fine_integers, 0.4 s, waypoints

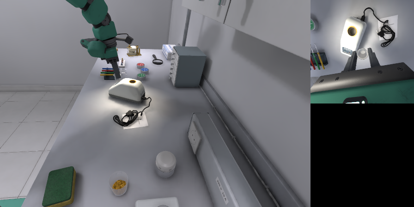R 600 349 160, 18 2 -98, 16 -99 1, 33. Camera 683 -284 472, 12 79 -60, 99 -11 6
60028,34880,16014,-31176,-2569,-2848,3293

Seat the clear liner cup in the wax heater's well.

62342,37729,15813,-30943,-2829,-2821,3057
